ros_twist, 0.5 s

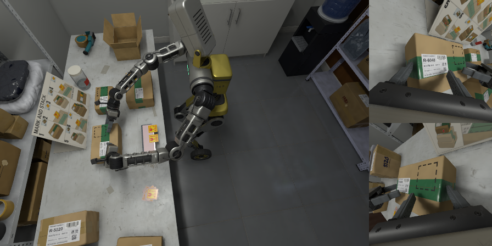R 607 214 115, 37 64 -67, 38 -76 -52, 78. L 593 374 118, 48 -52 -71, -23 -85 47, 85. Base. Camera 222 758 1138, -7 -47 -88, -100 8 3

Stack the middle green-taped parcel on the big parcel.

right_twist: {linear: {x: -0.007, y: -0.015, z: 0.058}, angular: {x: 0.00, y: 0.00, z: 0.00}}
right_gripper: {position: 0.076}
left_twist: {linear: {x: -0.006, y: -0.014, z: 0.057}, angular: {x: 0.00, y: 0.00, z: 0.00}}
left_gripper: {position: 0.082}
cmd_vel: {linear: {x: 0.000, y: 0.000}, angular: {z: 0.000}}
